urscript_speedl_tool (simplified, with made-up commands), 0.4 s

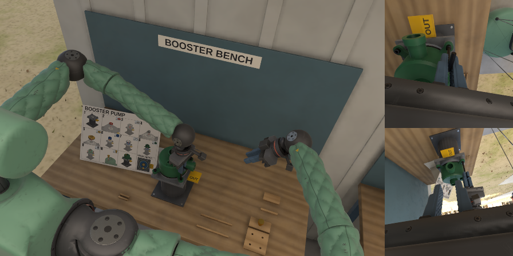R 251 875 740, -66 71 25, -35 0 -94, 24. L -6 999 771, -2 100 1, -61 0 -79, 6. Base. Camera 1997, 3 70 71, 100 -4 0

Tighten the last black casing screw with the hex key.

right: speedl(in_tool([0.001, 0.000, 0.000, 0.00, 0.00, 0.00]), a=5)
right: rq_move(200)
left: speedl(in_tool([-0.001, 0.004, 0.000, 0.02, 0.00, 1.32]), a=5)
left: rq_move(254)
set_base([0.000, 0.000, 0.000])
